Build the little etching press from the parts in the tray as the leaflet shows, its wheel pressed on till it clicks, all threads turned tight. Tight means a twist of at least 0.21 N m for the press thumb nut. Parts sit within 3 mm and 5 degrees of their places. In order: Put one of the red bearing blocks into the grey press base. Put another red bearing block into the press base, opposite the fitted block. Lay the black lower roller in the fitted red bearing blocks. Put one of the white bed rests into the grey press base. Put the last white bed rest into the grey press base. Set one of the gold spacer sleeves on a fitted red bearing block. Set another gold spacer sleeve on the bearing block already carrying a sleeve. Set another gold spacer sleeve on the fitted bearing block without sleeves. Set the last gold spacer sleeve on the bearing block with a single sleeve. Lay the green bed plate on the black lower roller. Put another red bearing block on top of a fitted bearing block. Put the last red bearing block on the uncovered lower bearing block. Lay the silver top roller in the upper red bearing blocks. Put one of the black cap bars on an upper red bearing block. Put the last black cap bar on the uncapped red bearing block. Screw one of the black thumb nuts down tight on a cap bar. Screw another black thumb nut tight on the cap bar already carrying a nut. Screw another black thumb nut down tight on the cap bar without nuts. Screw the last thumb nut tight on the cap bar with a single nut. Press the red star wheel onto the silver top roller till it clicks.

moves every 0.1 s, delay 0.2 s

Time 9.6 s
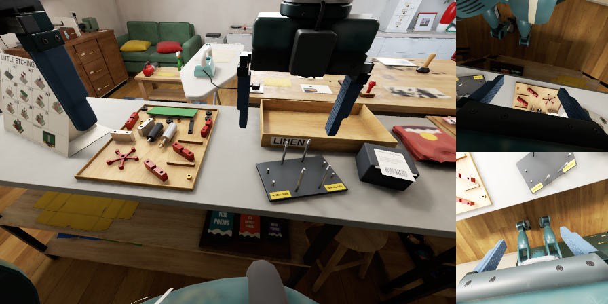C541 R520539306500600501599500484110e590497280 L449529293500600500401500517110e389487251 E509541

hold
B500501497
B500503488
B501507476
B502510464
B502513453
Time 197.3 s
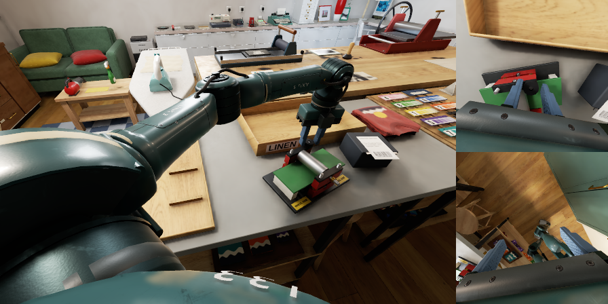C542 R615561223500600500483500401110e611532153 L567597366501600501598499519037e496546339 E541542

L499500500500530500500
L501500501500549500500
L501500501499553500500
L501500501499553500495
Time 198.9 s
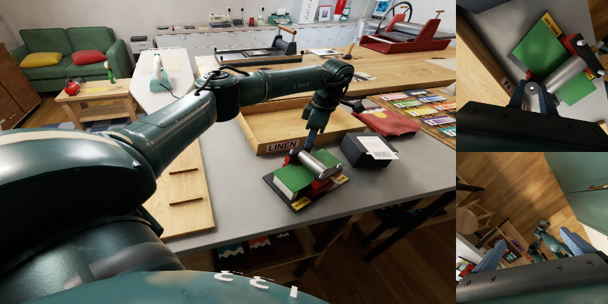C542 R615561224500600500483500401110e611532153 L567597366501600501442501419027e495545340 E541542

L500499502500553500500
L500499503500553500500
L501499503500553500500
L501499503500553500500
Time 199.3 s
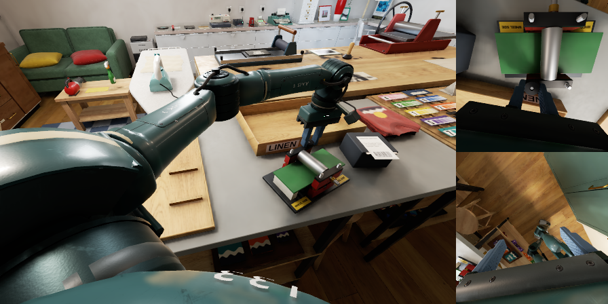C542 R615561223500600500483500401110e611532153 L567597365501600501401501484027e495544340 E541542

L501499503500552500500
L501499503500552499500
L501499503500549499500
L502499503500531499500
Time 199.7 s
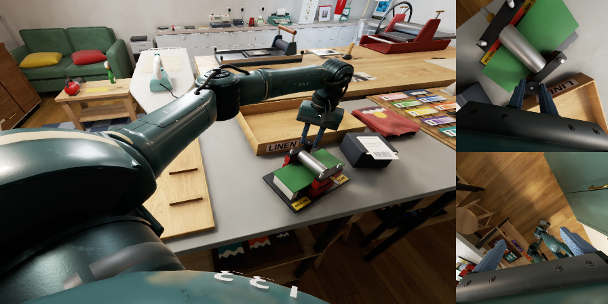C542 R615561224500600500483500401110e611532153 L567597365500600501419499558027e496544340 E541542

L502499502500512499500
hold
hold
L500500500500500500500
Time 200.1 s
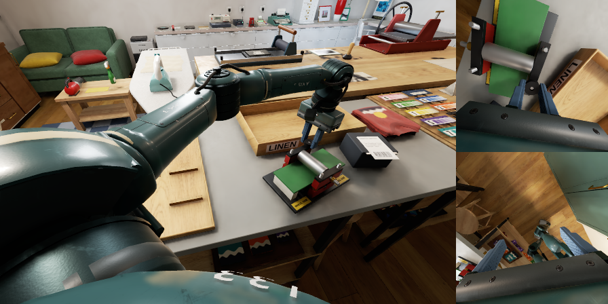C542 R615561223500600500483500401110e611532153 L567597365500600501447499585027e496544340 E541542

hold
hold
hold
L502500501500477499510
L502499502501455499500
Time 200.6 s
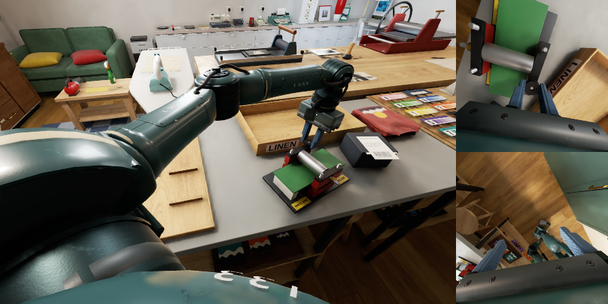C542 R615561223500600500483500401110e611532153 L566597365500600501447499585027e495544340 E541542

L502499502501447499500
L501500501500447500500
L500500500500447500500
L500500500501447500500
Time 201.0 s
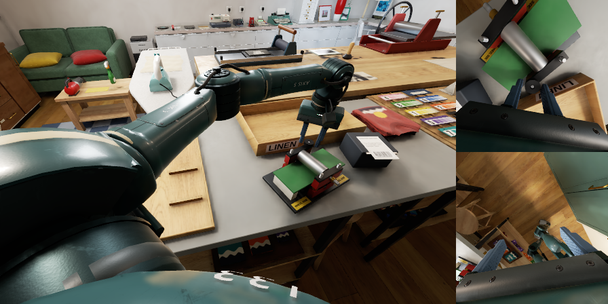C542 R615561223500600500483500401110e611532153 L567597366501600501408500539037e495544340 E541542

L500501500501447500500
L500501500500447500500
L500500500500447499500
L500500500500447500500
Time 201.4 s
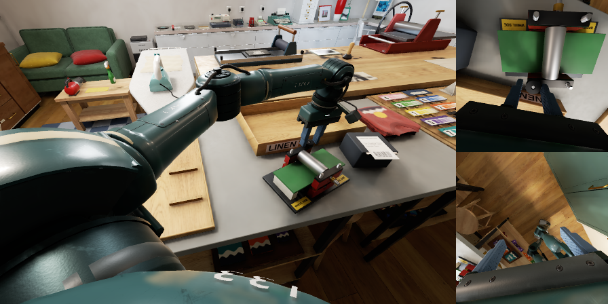C542 R615561223500600500483500401110e611532153 L567597366500600501407501462037e496544339 E541542

L499500500500447500500
L500500499501447500500
L500500500501448500500
L500500500500448500500
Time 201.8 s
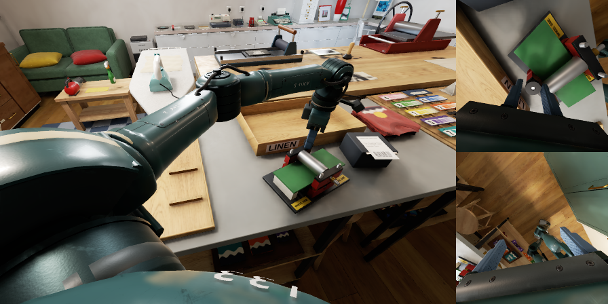C542 R615561223500600500483500401110e611532153 L567597366501600501462501408037e496544339 E541542

L500500500500447500500
L500500500501447500500
L500500500501447500500
L500500500500447500500
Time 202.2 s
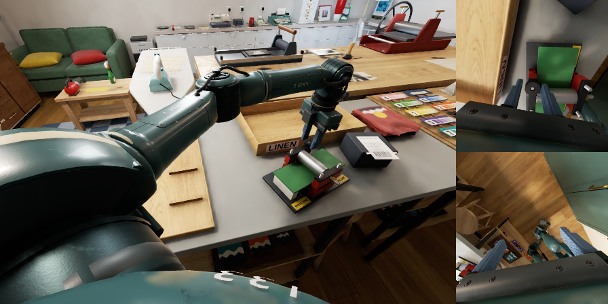C542 R615561223500600500483500401110e611532153 L567597366501600501538501407037e496545339 E541542

L500500500500447500500
L500500500500447500500
L500500500501447500500
L500500500501447500500
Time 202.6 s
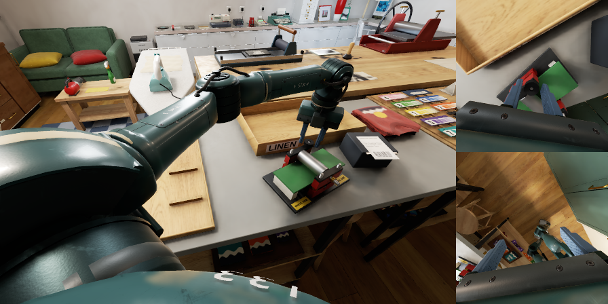C542 R615561223500600500483500401110e611532153 L567597366501600501592500461037e496545339 E541542

L500500500500448500500
L500500500500455500486
L500500500500491500500
L500500500500530500500
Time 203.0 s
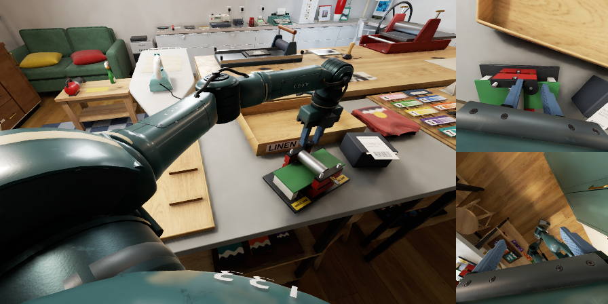C542 R615561223500600500483500401110e611532153 L567597366501600501593499537037e496546339 E541542

L501500500500549500500
L501500500500553500500
L501500500499554500493
L501500500499553500504
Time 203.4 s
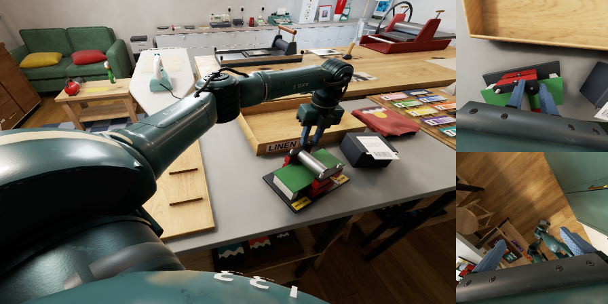C542 R615561223500600500483500401110e611532153 L567597366500600501600500497029e495545339 E541542

L501500500499553500500
L501500500500553500500
L500500501500553499500
L500500501499553500500
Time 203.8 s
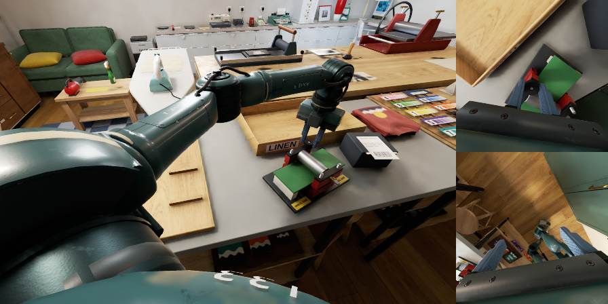C542 R615561223500600500483500401110e611532153 L567597366500600501568501427029e496545339 E541542

L500500501499553500500
L500500501499553500500
L500500501499553500500
L500500502499553500500
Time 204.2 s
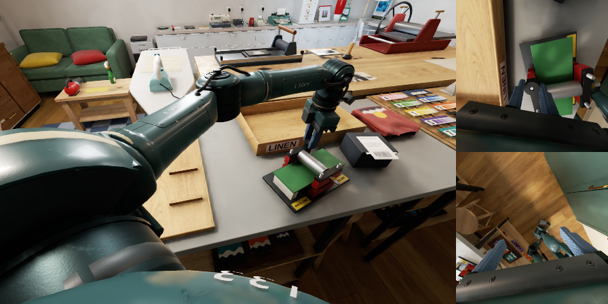C542 R615561223500600500483500401110e611532153 L567597366500600501496501400029e496544340 E541542

L500500502499553500500
L500500502499552500500
L500500503500552500500
L500499503500553500500
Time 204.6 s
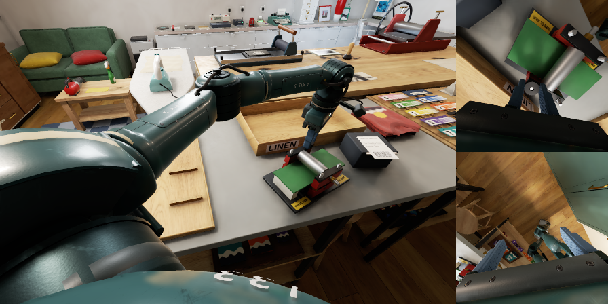C542 R615561224500600500483500401110e611532153 L567597365500600501426501432029e496544340 E541542

L501499503500553500500
L501499503500553500500
L501499503500553500500
L501499503500553499500
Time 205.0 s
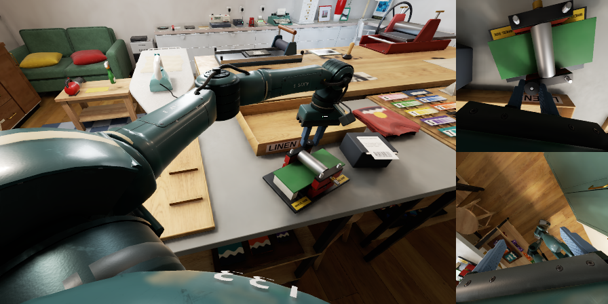C542 R615561223500600500483500401110e611532153 L567597365500600501400500504029e496544340 E541542

L502499503500553499500
L502499503500549499500
L502499503501531499500
hold
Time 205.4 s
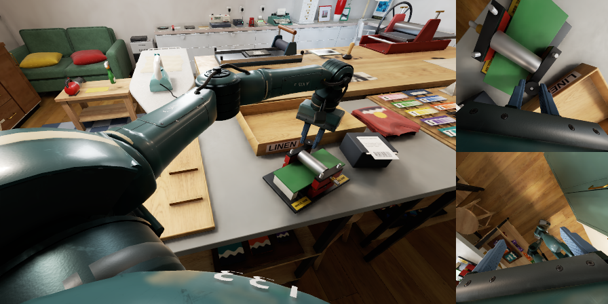C542 R615561224500600500483500401110e611532153 L567597365500600500432499573029e496544340 E541542

hold
hold
L500500500500500500500
hold
hold
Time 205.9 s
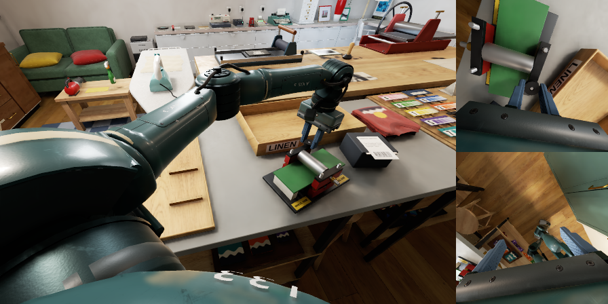C542 R615561223500600500483500401110e611532153 L566597365500600501446499584029e496543340 E541542

hold
L502500502501478499510
L502499502501456499508
L502500502501447499500
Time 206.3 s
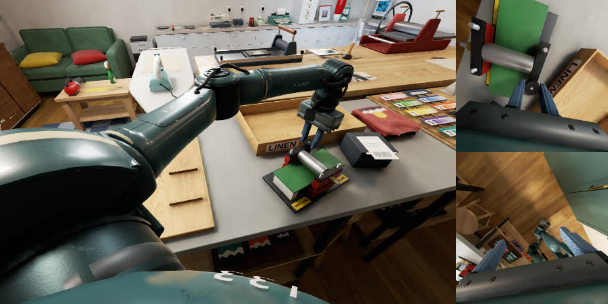C542 R615561223500600500483500401110e611532153 L566597365500600501444499583029e495543340 E541542

L501500501500447500500
L500500500500447500500
L500500500501447500500
L499501500501447500500
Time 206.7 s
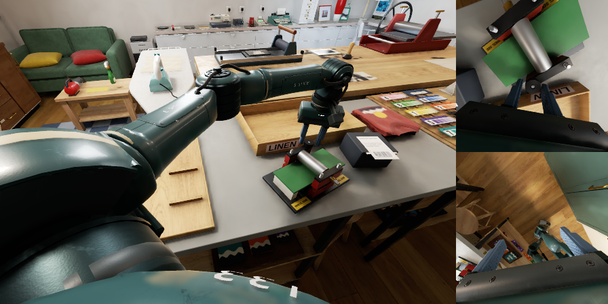C542 R615561223500600500483500401110e611532153 L567597366501600501402500520037e496544339 E541542

L500500500500447500500
L500500500500447500500
L500500500500448500500
L500500500500447500500
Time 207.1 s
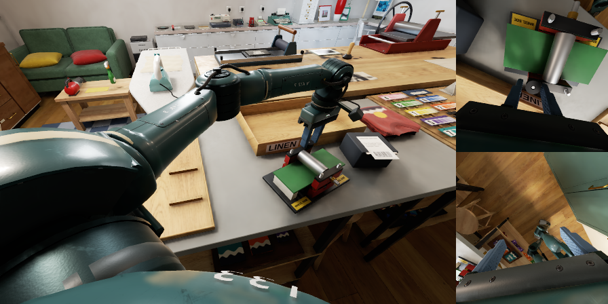C542 R615561223500600500483500401110e611532153 L567597366500600501417501445037e496544340 E541542

L500500500501447500500
L500500499501447500500
L500500500500447500500
L500500500500447500500
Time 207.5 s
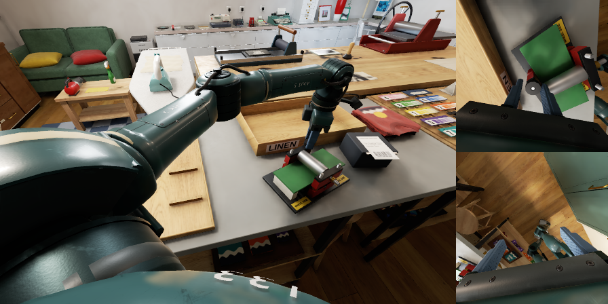C542 R615561223500600500483500401110e611532153 L567597366500600501480501402037e496544339 E541542

L500501500501448500500
L499500500501448500500
L499500500500447500500
L500500500500447500500
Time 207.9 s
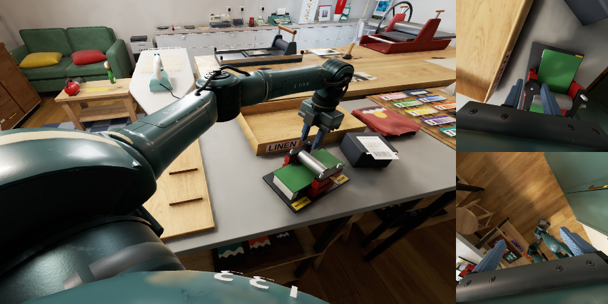C542 R615561223500600500483500401110e611532153 L567597366500600501555501416037e496544339 E541542

L501500500501447500500
L500500500501447500500
L500500500500447500500
L500500500500447500500
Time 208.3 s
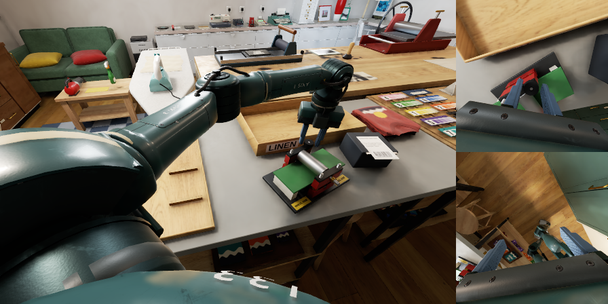C542 R615561223500600500483500401110e611532153 L567597366500600502598500480037e496545339 E541542

L500500499500447500500
L500500500501447500500
L500500500501447500500
L500500500500448500500
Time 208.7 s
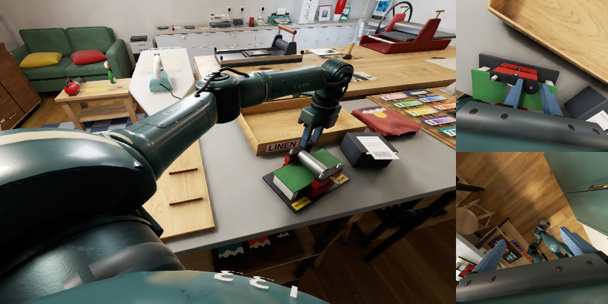C542 R615561223500600500483500401110e611532153 L567597366501600501583499555037e496545339 E541542

L500500500500451500500
L500500500500469500500
L500500500500489500500
L500500500500498500500
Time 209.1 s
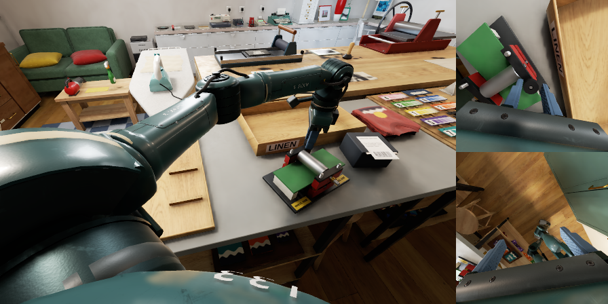C542 R615561223500600500483500401110e611532153 L567597366501600501526499597037e496546339 E541542

hold
hold
L500500500500500500483
hold
hold
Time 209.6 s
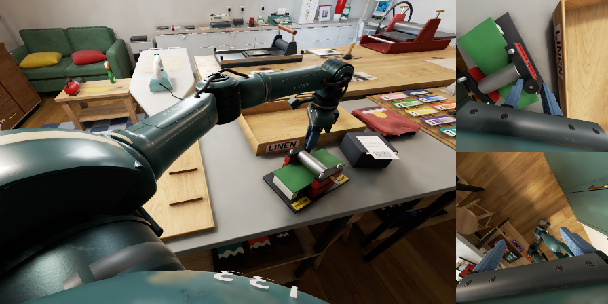C542 R615561223500600500483500401110e611532153 L567597366501600501521499598037e496546339 E541542

hold
L500500502500504500500
L500500502500520500500
L500500502500536500500
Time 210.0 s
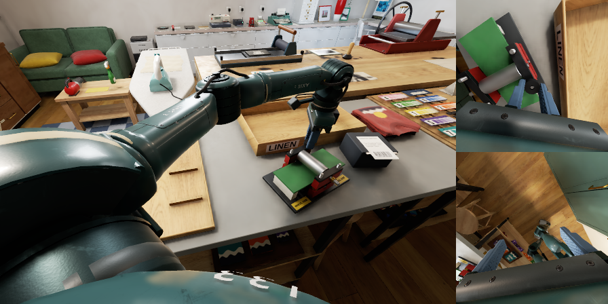C542 R615561223500600500483500401110e611532153 L567597366500600501521499598029e496546339 E541542

L500500502500544500500
L500500502500547500500
L500500502500547500500
L500500502499547500500
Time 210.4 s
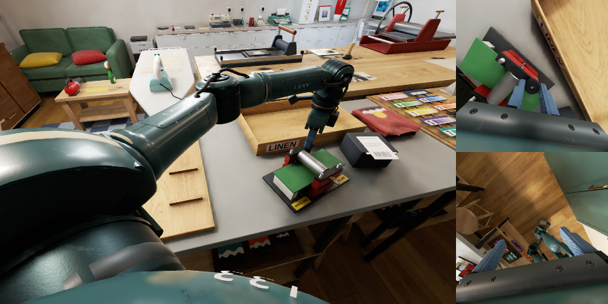C542 R615561224500600500483500401110e611532153 L567597366500600501561499579029e496546340 E541542

L500500502499547500500
L501500502500547500500
L501500503500547500500
L501500503500547500500
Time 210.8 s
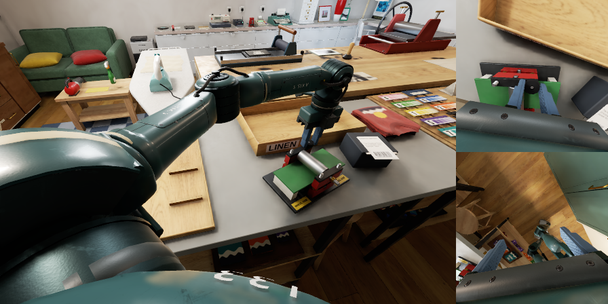C542 R615561224500600500483500401110e611532153 L567597365501600501597499522029e495545340 E541542

L501500503500547500500
L501500503500547500500
L501500502500547500500
L502500502500547499500
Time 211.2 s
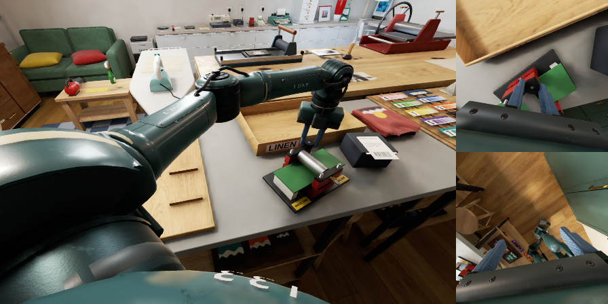C542 R615561224500600500483500401110e611532153 L567597366500600501589500455029e496545340 E541542

L502500502500547499500
L502500502500548499500
L502500502499547499500
L502500502499547499500
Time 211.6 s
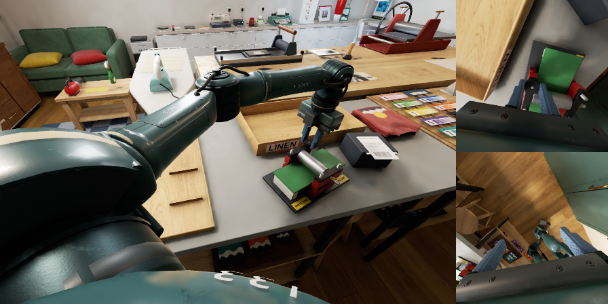C542 R615561224500600500483500401110e611532153 L567597366500600501541501409029e496544340 E541542

L502500502499547499500
L502500502499547499500
L502499501499547500500
L502499501499547500500
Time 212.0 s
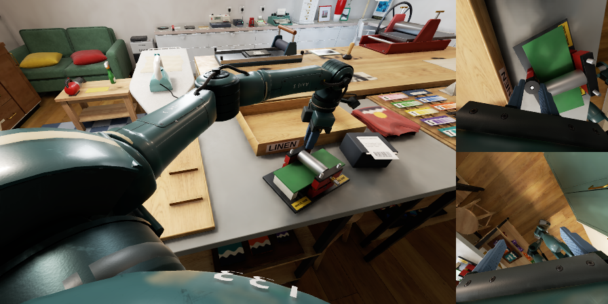C542 R615561224500600500483500401110e611532153 L567598366500600502473502404029e495544340 E541542

L502499501499547500500
L502499501499548500500
L502499501499548500500
L502499501499547500500
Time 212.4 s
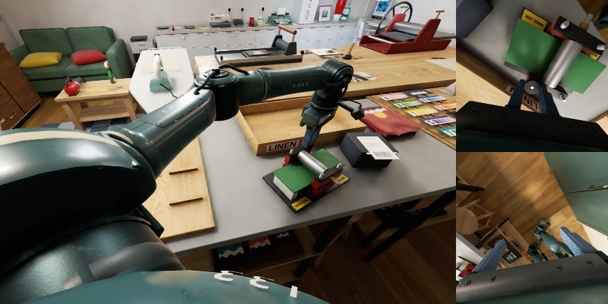C542 R615561223500600500483500401110e611532153 L567598366500600502418501443029e495544340 E541542

L501499501499547500500
L500500500500485500500
hold
hold
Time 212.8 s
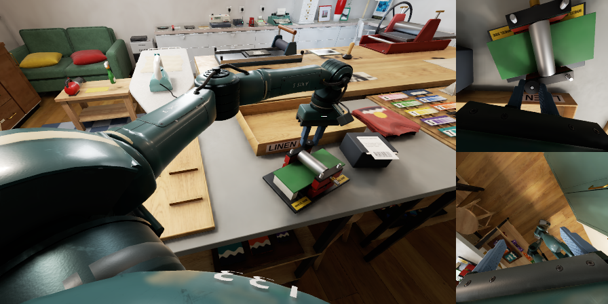C542 R615561223500600500483500401110e611532153 L567598366501600501400501506029e495544340 E541542

hold
hold
L501500499500508500500
L501500499500514500500
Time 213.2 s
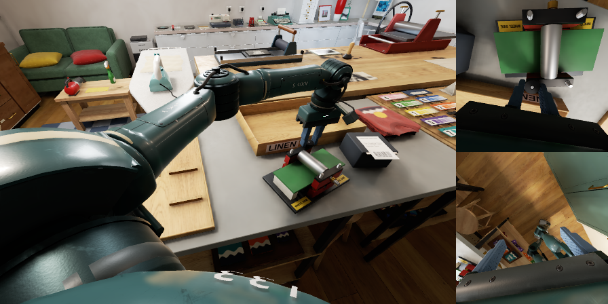C542 R615561223500600500483500401110e611532153 L566598366501600501403501477029e495544340 E541542

L501500499500512500500
hold
hold
L500500499500502500510
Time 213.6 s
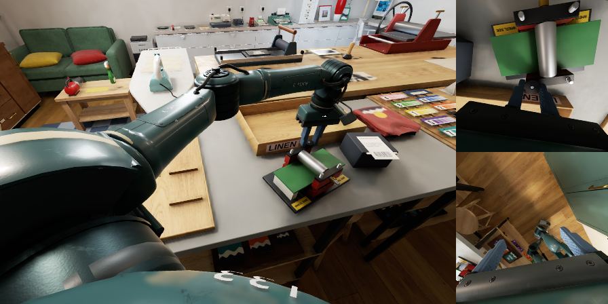C542 R615561223500600500483500401110e611532153 L567598366501600501401501489029e495544340 E541542

hold
hold
hold
L500498501
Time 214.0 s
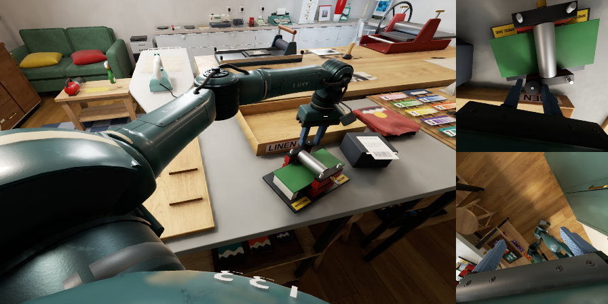C542 R615561223500600500483500401110e611532153 L567598366501600501400501491039e495544340 E541542

L500485500
L497472501500498500500
L482469508500488500500
L466475515499477500500
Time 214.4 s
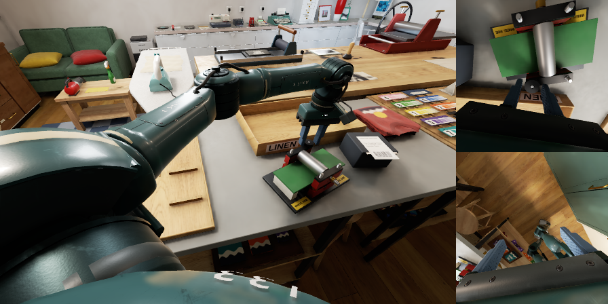C542 R615561223500600500483500401110e611532153 L567595366501600501400501491039e495543340 E541542

L454487520499470500500
L448498523499466501500
L446505524500464501500
L446508524500463501500
